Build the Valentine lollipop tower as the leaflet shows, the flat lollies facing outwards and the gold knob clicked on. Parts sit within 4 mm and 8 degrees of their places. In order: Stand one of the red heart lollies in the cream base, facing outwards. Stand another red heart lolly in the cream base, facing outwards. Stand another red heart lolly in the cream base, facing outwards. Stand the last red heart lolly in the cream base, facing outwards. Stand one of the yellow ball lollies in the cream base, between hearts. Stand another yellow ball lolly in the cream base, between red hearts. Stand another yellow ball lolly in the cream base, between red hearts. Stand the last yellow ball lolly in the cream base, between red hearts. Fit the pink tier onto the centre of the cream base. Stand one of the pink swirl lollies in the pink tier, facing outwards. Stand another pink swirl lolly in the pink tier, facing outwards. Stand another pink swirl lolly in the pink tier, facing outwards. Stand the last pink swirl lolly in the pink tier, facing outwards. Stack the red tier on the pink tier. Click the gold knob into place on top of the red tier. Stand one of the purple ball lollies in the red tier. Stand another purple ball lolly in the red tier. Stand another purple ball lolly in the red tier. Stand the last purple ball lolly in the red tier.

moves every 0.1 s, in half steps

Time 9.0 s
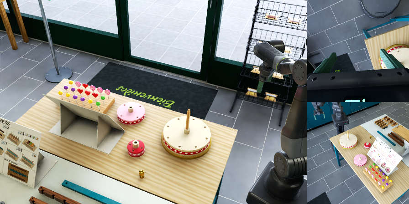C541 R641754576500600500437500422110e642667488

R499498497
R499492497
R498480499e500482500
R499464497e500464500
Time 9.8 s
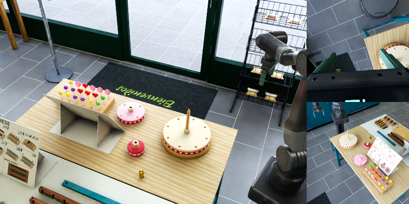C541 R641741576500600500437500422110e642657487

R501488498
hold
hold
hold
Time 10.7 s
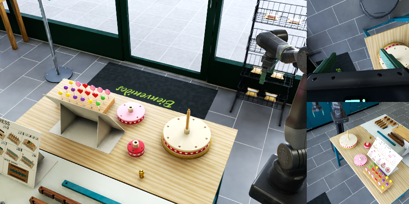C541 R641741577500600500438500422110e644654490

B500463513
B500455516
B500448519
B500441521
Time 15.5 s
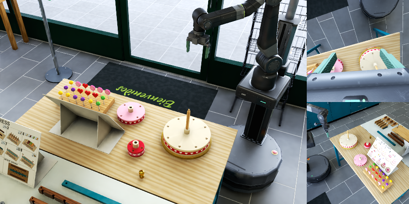C541 R556741633500600500583500444110e644654641

B502468545
B501472540
B500476534
B500481527
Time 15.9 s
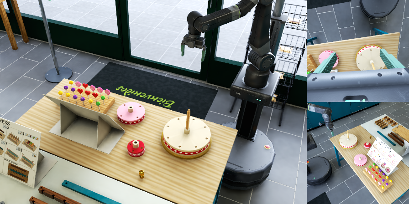C541 R550741625500600500589500455110e636654644

B500486520
B500490514
B500495507
B501496502
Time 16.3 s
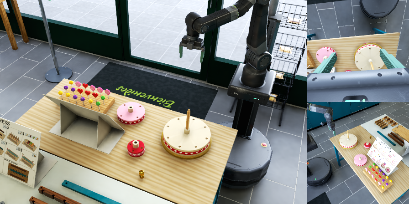C541 R548741622500600500591500459110e633654645

B502492500
B504485500
B507477499
B509468499
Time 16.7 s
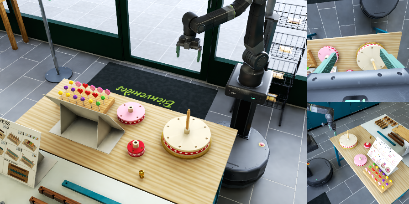C541 R542741622500600500591500459110e627654646

B510461500
B512455500
B514450499
B515444499
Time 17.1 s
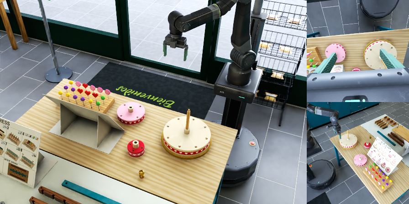C541 R522741626500600500591500459110e607654649

B516440499
B517437499
B518434499
B518432499
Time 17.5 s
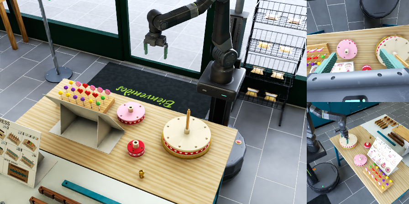C541 R494741631500600500591500459110e579654654

B518431499
B518431499
B518433499
B518435499
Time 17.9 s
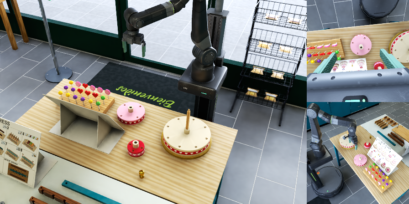C541 R463741637500600500591500458110e549654659

B517438499
B516442500
B515446500
B513451499
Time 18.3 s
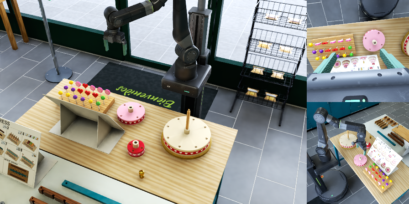C541 R437741641500600500591500458110e523654664

B511458499
B509465500
B508472500
B506479500
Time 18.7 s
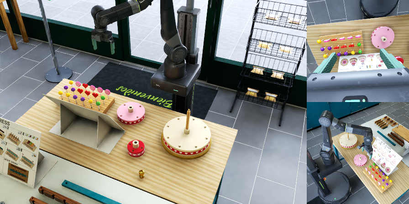C541 R421741644500600500591500458110e506654667

B504487499
hold
hold
hold
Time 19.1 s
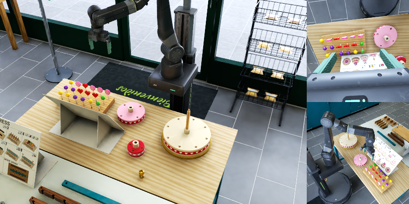C541 R418741645500600500591500458110e503654667

hold
hold
hold
hold
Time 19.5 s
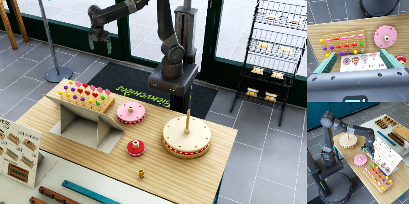C541 R417741645500600500591500458110e503654667

R501508498500506500497
R498518496500514500489
R493534491500524500500
R490544489500532500481
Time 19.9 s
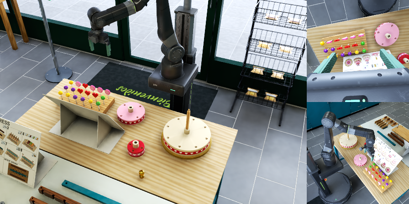C541 R416745644500600500586500449107e500655666

R488552488500536500500
R488552488500538500492
R488552488500538500500
R488554488500538500492
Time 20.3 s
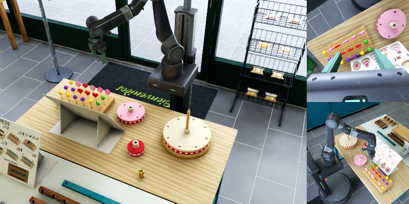C541 R413756641501600500568499427083e493657662

R488554488499538502500
R488552488499538502492
R488552488500538500500
R489554487500538500492
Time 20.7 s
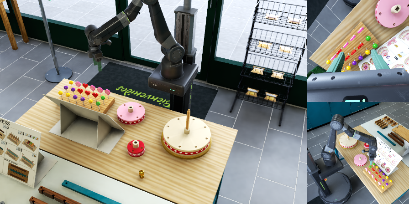C541 R410768639501600500544500410067e486660658

R489554487500538500500
R490552489499538502492
R488552488499538502500
R488552488500538500492
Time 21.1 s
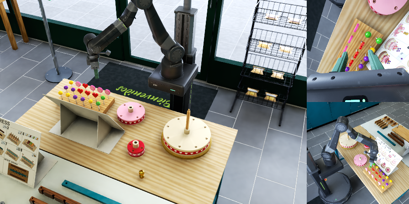C541 R407780636501600500517500401051e478665654

R489552487500538500500
R489552487500538500492
R488552488500538500500
R487552487501538503493
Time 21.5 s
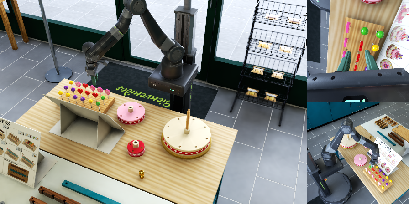C541 R404792633501600500487500401035e470671649

R488550488501536503500
R492546490500534500500
R494540494500524500500
R497532498499512502500
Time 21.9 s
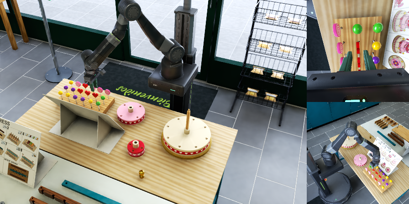C541 R401803631501600500464501407028e463677645

R502518501
R503504502500500500497
R503498499500500500497
hold
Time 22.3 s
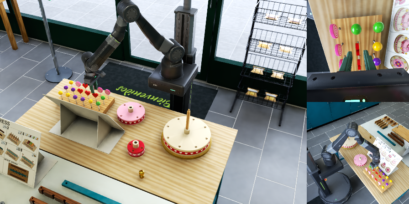C541 R401805631500600500463500407026e462678644

hold
R503498502
hold
hold
R502498501
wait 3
R503498502
R505496503
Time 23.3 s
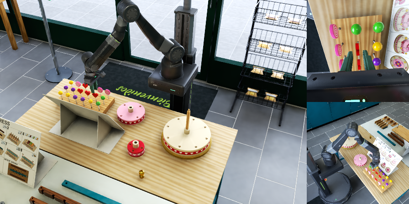C541 R401805631500600500463500407025e462678644

hold
hold
hold
R501512498
R499526497
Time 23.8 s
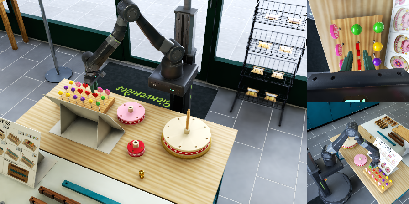C541 R402806631500600500463500407025e462678644

R499534497
R501536498
R503534499
R503528499
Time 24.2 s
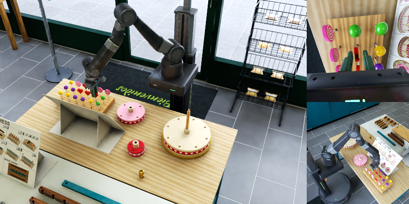C541 R401814630501600500463500407025e457683642

R503516502
R503504502
hold
R502496501499500502475
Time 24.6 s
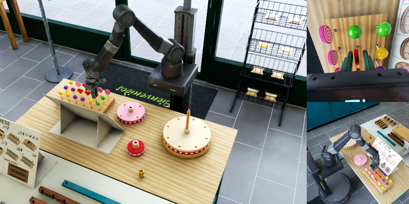C541 R401816630500600500463500407025e456684641

hold
R502498501
hold
hold
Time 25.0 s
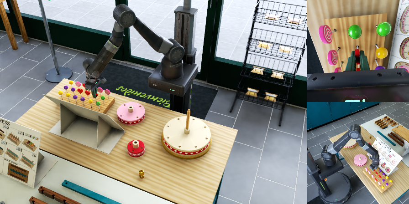C541 R401816631500600500463500407009e456684641

hold
R503496499
R503482499
R502464501
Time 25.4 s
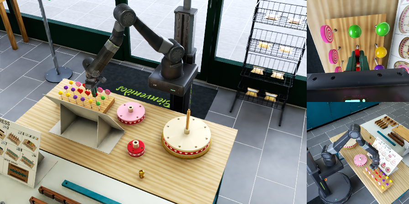C541 R401814630500600500463500407008e457683642

R502448501
R505438499500498500500
R516426493500488500500
R529416487500476500500
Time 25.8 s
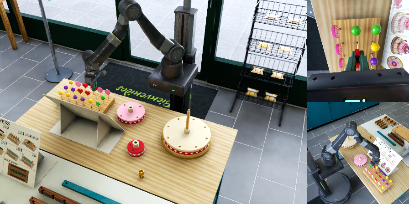C541 R402802630500600500466500406008e464676645

R542410481499470502500
R552414475499468502500
R570434465500466500500
R585456455500466500500
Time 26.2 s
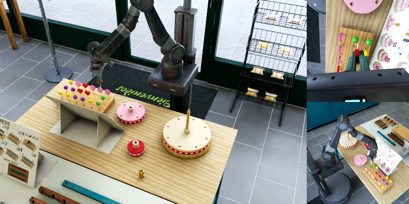C541 R416784623499600499493499400008e480665648

R594478452500466500500
R597494451500466500500
R598504449498466499500
R598508449498468499500
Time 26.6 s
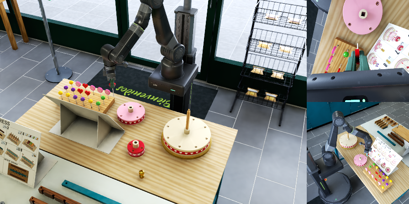C541 R436783611499600499518499402008e493660647

R598508449499468502500
R598510449499466502500
R598510449498466499500
R595510450498466499500
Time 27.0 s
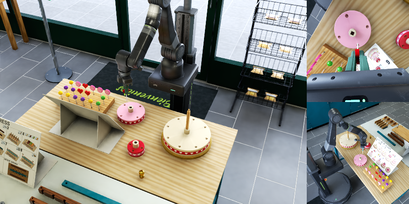C541 R457785600498600498542499409008e503659645

R595510450498466499500
R598510449498468499500
R598510449500468500500
R596510448499466502500
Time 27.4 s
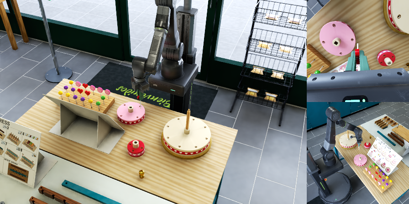C541 R478787589498600498564500423008e512658641

R596510448497466501500
R598510449498466499500
R596510448498466499500
R594510449498468499500
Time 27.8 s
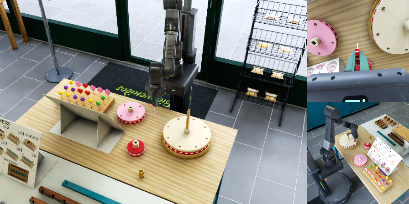C541 R499790578498600496581500442008e520660636

R593510451500468500500
R586512454500470500500
R562516467498478499500
R537518480498488499500
